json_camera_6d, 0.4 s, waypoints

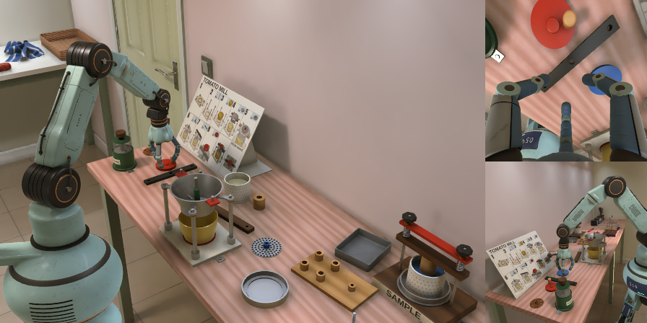R -294 -7 1971, 3 85 52, 80 30 -53, 58, tips 0 -37 146, 32 19 147, -32 19 146. Base. Camera 1043, 0 -87 -49
{"arm": {"position": [-0.294, -0.007, 1.971], "rotation": [0.603, -0.428, 0.673, 0.797, 0.295, -0.526], "gripper": 0.058, "thumb": [0.000, -0.037, 0.146], "index": [0.032, 0.019, 0.147], "middle": [-0.032, 0.019, 0.146]}, "base": [0.000, 0.000, 0.000]}

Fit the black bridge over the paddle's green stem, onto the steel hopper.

{"arm": {"position": [-0.297, 0.016, 1.989], "rotation": [0.815, -0.287, 0.503, 0.579, 0.396, -0.713], "gripper": 0.058, "thumb": [0.000, -0.037, 0.146], "index": [0.032, 0.019, 0.146], "middle": [-0.032, 0.019, 0.146]}, "base": [0.000, 0.000, 0.000]}
